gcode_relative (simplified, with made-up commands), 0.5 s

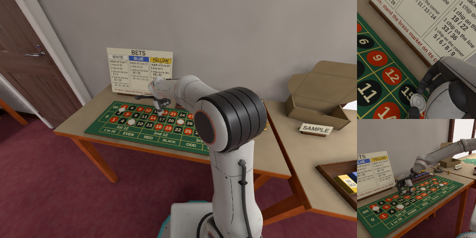R 679 268 12, 1 0 -100, 100 9 1, 18, tips 24 39 154, 24 94 156, 9 63 93, -14 60 83, -30 58 75. Base. Camera 24 156 565, 73 -1 -69, -2 -100 0

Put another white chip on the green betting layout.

G91 G1 X-0.2 Y-6.0 Z15.1 A0.0 B0.0 C0.0 S26.6
M100 (thumb) -1.3 -7.1 0.2
M100 (index) -1.1 7.9 0.3
M100 (middle) 0.0 -0.6 4.2
M100 (ring) 0.2 -0.9 3.3
M100 (little) -0.2 -1.4 3.1
